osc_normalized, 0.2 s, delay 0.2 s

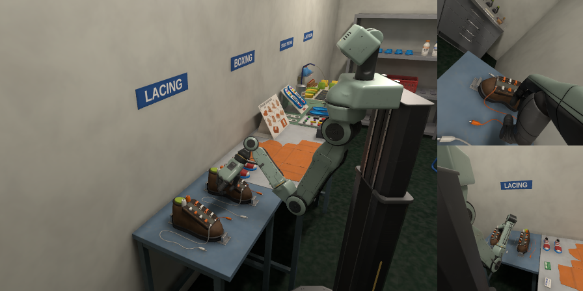R 502 -183 163, 18 -12 -98, 73 68 5, 13, tips 22 33 129, 23 77 131, 8 53 89, -13 48 80. Base. Camera 508 1066 1002, 2 -90 -43, -100 -2 -1

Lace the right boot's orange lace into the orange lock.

[-0.010, -0.003, -0.271, 0.011, 0.050, 0.179, 0.90, 0.001, 0.025, -0.019, 0.009, -0.041, -0.016, 0.000, -0.001, -0.019, 0.000, -0.001, -0.020, 0.000, 0.000, 0.000]
